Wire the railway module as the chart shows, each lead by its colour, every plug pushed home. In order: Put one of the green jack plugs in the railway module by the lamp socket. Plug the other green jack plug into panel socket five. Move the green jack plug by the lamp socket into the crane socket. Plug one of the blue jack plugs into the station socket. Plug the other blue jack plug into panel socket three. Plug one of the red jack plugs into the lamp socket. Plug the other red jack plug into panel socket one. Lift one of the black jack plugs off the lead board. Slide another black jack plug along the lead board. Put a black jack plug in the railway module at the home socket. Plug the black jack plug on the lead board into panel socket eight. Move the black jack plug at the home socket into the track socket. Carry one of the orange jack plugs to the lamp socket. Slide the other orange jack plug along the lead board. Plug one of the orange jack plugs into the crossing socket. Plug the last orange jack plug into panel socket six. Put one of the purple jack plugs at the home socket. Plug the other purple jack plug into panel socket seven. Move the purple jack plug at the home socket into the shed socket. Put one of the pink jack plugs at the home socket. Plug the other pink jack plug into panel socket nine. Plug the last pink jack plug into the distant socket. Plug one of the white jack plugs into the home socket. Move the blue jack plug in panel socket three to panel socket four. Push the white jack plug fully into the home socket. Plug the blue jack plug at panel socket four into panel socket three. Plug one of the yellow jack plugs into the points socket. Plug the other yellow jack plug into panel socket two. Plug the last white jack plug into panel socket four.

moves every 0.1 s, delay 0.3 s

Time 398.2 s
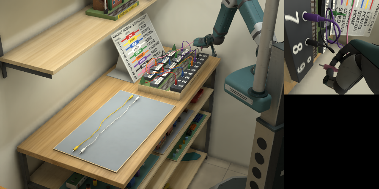C531 R595788865527560576406500533001t518534606i519556608m506545563e624674783

hold
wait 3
R499505500501502504500
R498510499502503508500
R498512499502502506500
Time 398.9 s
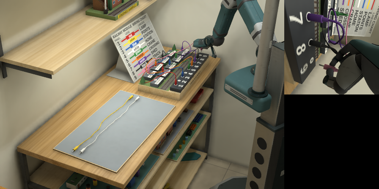C531 R595788865527560576406500533001t518534606i519556608m506545563e624674783

R499509500
R500506500
R500504500
R500505500
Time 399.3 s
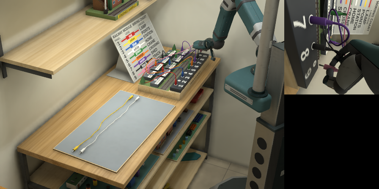C531 R594792865524560576407493536001t518534606i519556608m506545563e623678786

R500504500
hold
R500501500
hold
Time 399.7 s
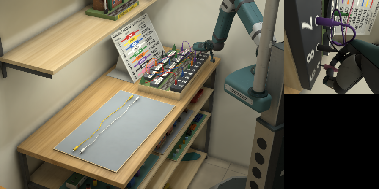C531 R594794865524560576407492536001t518534606i519556608m506545563e623680787

hold
hold
hold
hold
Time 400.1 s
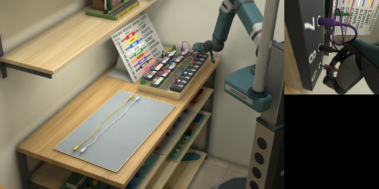C531 R594794865524560576407492536001t518534606i519556608m506545563e623680787

Rt501509495i502491495
R501500500500500501500t501515491i503486491m500500501
R500501499495502502500t502519488i504483488
R500502498490504504500i504482488
R500502499488505505500t502516491i503485491m500501499
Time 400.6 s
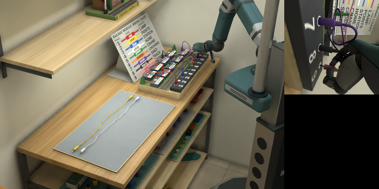C531 R594794865524560576407492536001t518535606i519556608m506545563e623680787

R500503499489505504500t502512494i503488493m500501498
R500505499492504503500t502514493i503486492
R501506499t503516491i504484490
R502507499t503518490i504482488
